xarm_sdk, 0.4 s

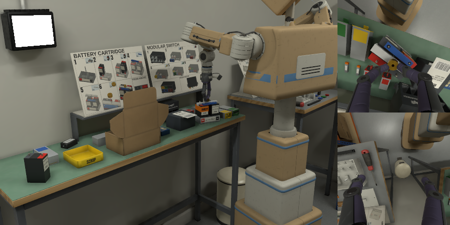R 342 -377 177, 0 0 -100, 0 100 0, 126, tips 0 -74 146, 0 74 147. L 410 166 135, 1 0 -100, -54 84 0, 16, tips 0 15 145, 0 -18 146. Base. Camera -1065 1302 602, 82 -49 -28, -52 -85 -2
right.set_servo_cartesian([341.5, -376.5, 177.2, 179.9, -0.1, 180.0])
right.set_gripper_position(850)
right.move_thumb(0.0, -74.4, 146.1)
right.move_index(0.0, 73.6, 146.7)
left.set_servo_cartesian([409.7, 166.4, 134.8, -179.7, 0.3, -147.4])
left.set_gripper_position(110)
left.move_thumb(0.0, 15.1, 144.9)
left.move_index(0.0, -17.9, 145.8)
base.move(0.0, 0.0, 0.0)

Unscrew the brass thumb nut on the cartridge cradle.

right.set_servo_cartesian([340.9, -376.4, 177.4, 179.9, -0.1, 180.0])
left.set_servo_cartesian([406.1, 164.3, 135.0, -179.9, -0.1, -99.1])
left.set_gripper_position(10)
left.move_thumb(0.0, -22.8, 119.0)
left.move_index(0.0, 35.1, 102.8)
base.move(0.0, -0.2, 0.0)
